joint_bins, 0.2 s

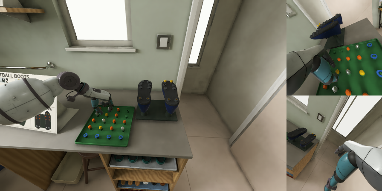R joints 105 82 -17 124 -85 110 -142, 469 -433 469, 0 0 -100, 100 0 0, 119, tips 21 -14 152, 30 130 154, 6 130 155. L joints 91 62 -59 105 92 -61 -26, 712 254 53, 1 -1 -100, -48 88 -1, 14, tips 21 -34 153, 23 -82 155, 8 -54 93. Torso joints 369. Base. Head 3 36. Camera 243 5 514, 81 4 -59, 5 -100 0

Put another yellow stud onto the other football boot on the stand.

128 128 128 128 128 128 128 255 128 128 128 128 128 128 128 128 128 125 127 127 127 126 131 127 22 128 128 128 128 128 128 128 128 128 128 128 128 128 128 128
